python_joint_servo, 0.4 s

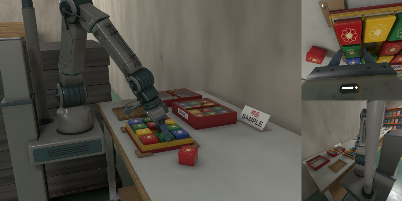R joints 80 20 27 124 17 28 -69, 359 -334 50, 35 0 -94, 1 100 0, 63. Torso joints 409. Base. Camera 21 -1240 453, 29 92 -27, 95 -31 -3
arm.servo_j([1.395, 0.345, 0.472, 2.156, 0.300, 0.486, -1.206])
arm.gripper.move(0.063)
torso.move(0.409)
base.move(0.000, 0.000, 0.000)

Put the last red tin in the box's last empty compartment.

arm.servo_j([1.392, 0.316, 0.469, 2.146, 0.297, 0.521, -1.193])
